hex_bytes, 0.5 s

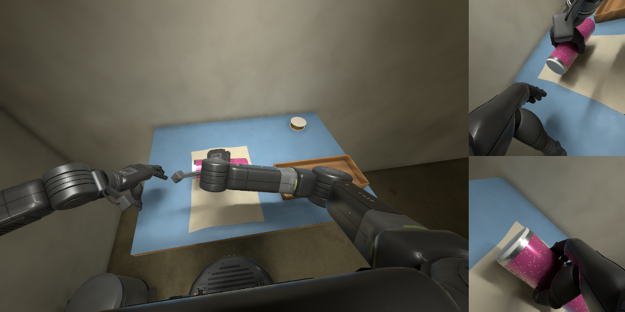R -61 529 362, 7 98 17, -12 -17 98, 63, tips 15 10 124, 21 87 125, 5 88 126, -13 89 122, -27 87 109. L -258 490 253, 0 100 0, -39 0 -92, 96, tips 15 12 123, 21 -106 124, 4 -106 125, -13 -107 122, -28 -104 102. Base. Head -7 50. Camera 614, 0 78 63, 100 0 0

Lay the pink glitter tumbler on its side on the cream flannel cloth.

7F77D68477EA76E7F98038008008008008008008008008008008008008008008008248398AA800800800000800800800800800800800800800800800800800800800800800800800800
